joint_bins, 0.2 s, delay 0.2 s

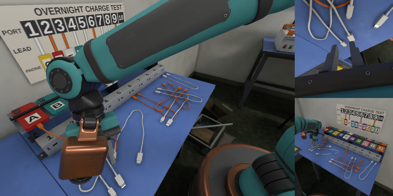R joints 2 6 109 19 76 -128, 649 55 69, -17 32 -93, -87 -50 -1, 25. Camera 526 227 403, 4 -80 -59, -100 -4 -2

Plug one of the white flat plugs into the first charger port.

128 128 129 128 127 126 58
